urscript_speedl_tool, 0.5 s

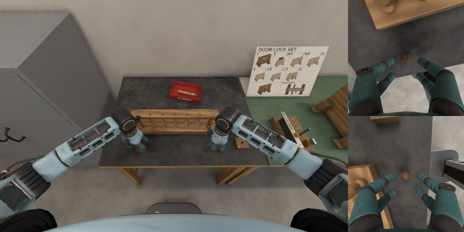R 192 650 289, 0 100 0, -8 0 -100, 44, tips 19 -30 131, 19 30 131, -19 30 131, -19 -30 131. L -178 652 285, 0 100 0, 97 0 -26, 45, tips 19 30 131, 19 -31 131, -19 -31 131, -19 31 131. Base. Head 0 55. Camera 732, 0 82 57, 100 0 0

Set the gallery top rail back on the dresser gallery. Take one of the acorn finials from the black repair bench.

speedl(in_tool([-0.002, -0.002, 0.059, 0.00, 0.00, 0.00]), a=5) # right
rq_move(179) # right
set_thumb([0.000, 0.015, -0.003]) # right
set_index([0.000, -0.020, -0.004]) # right
set_middle([0.000, -0.022, -0.005]) # right
set_ring([0.000, 0.020, -0.004]) # right
speedl(in_tool([0.004, -0.001, 0.056, 0.00, 0.00, 0.00]), a=5) # left
rq_move(205) # left
set_thumb([0.000, -0.026, 0.000]) # left
set_index([0.000, 0.025, 0.000]) # left
set_middle([0.000, 0.024, 0.000]) # left
set_ring([0.000, -0.025, 0.000]) # left
set_base([0.000, 0.000, 0.000])
set_head([0.00, 0.00])
